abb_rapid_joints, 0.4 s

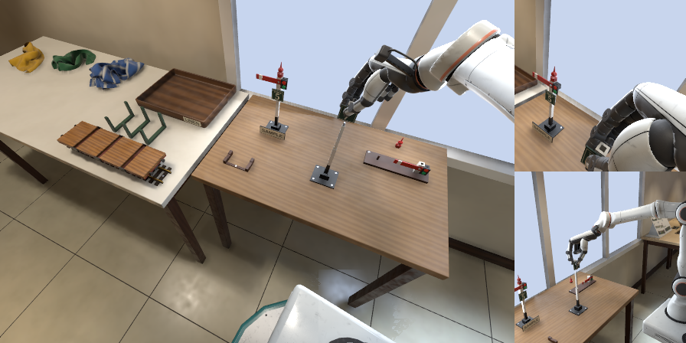R joints -14 -2 108 25 44 -34, 586 261 325, -4 36 -93, 93 35 9, 7, tips 22 51 176, 33 74 177, 8 85 178, -15 61 80, -31 60 73. Torso joints 480. Base. Camera 5 196 738, 52 31 -80, 52 -85 0
MoveAbsJ [-13.7,-1.9,107.8,25.0,43.6,-34.4], vmax, fine, tool0;
g_MoveTo 6.9;
Set_thumb [22.2,51.2,175.8];
Set_index [33.5,73.9,176.9];
Set_middle [8.0,84.9,177.7];
Set_ring [-14.8,61.1,79.6];
Set_little [-31.3,60.0,72.5];
Set_torso [479.9];
Set_base [0.0,0.0,0.0];

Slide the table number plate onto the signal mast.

MoveAbsJ [-14.9,-2.5,110.9,25.9,38.4,-33.5], vmax, fine, tool0;
g_MoveTo 0.0;
Set_thumb [23.8,76.5,166.1];
Set_index [31.3,65.1,173.4];
Set_middle [7.8,69.1,170.4];
Set_ring [-15.1,61.6,79.2];
Set_little [-30.7,59.9,72.5];
Set_base [-0.1,0.2,0.0];
